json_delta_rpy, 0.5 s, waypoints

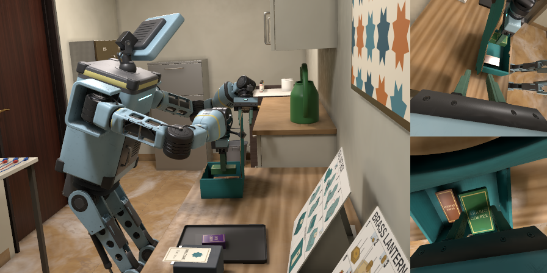R 464 -26 110, 0 -1 -100, 7 -100 1, 53. L 534 234 241, 1 -64 -76, -100 -8 5, 36. Base. Camera 724 -1728 612, -19 96 -21, 98 18 -6

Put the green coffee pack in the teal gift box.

{"right": {"position": {"x": -0.2, "y": -1.3, "z": -88.0}, "rotation": {"roll": -0.5, "pitch": -0.1, "yaw": -0.3}, "grip": 0.66}, "left": {"position": {"x": 0.2, "y": -0.4, "z": -0.6}, "rotation": {"roll": 0.0, "pitch": 0.1, "yaw": 0.0}}, "base": {"forward": 0.1, "left": -0.1, "turn_left": 0.0}}
